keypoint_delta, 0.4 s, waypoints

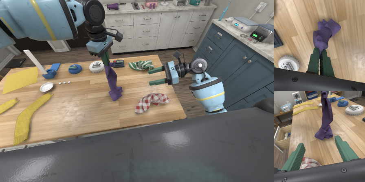R 73 363 340, -94 34 0, 1 2 100, 68. L -150 314 394, 0 100 1, -37 1 -93, 5. Base. Head -10 55. Camera 1380, 0 82 57, 100 0 0

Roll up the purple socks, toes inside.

R500500500 L500459492498500507500500495
